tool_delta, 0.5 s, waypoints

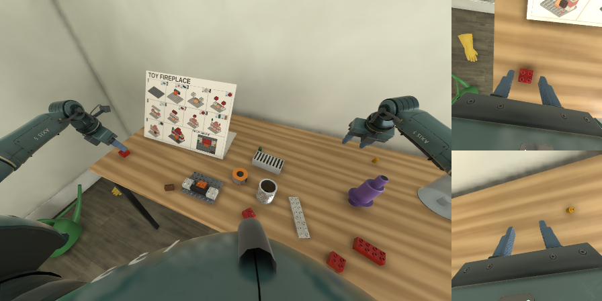R 512 417 460, 16 93 34, 91 -1 -41, 51. L -447 447 473, 16 95 27, 86 0 -51, 51. Base. Camera 500, 0 71 71, 100 0 0

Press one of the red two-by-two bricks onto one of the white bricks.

R513517504499501505500 L500500500 B500500500
